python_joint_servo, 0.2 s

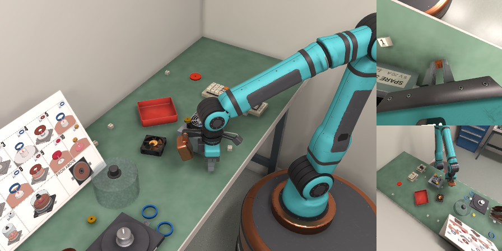R joints -57 -15 129 0 66 14, 285 347 817, 0 0 -100, -68 74 0, 16. Base. Camera -305 1113 1817, 51 -57 -65, -75 -67 -1
arm.servo_j([-0.996, -0.256, 2.252, 0.002, 1.145, 0.252])
arm.gripper.move(0.016)
base.move(0.000, 0.000, 0.000)

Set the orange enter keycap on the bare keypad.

arm.gripper.move(0.011)
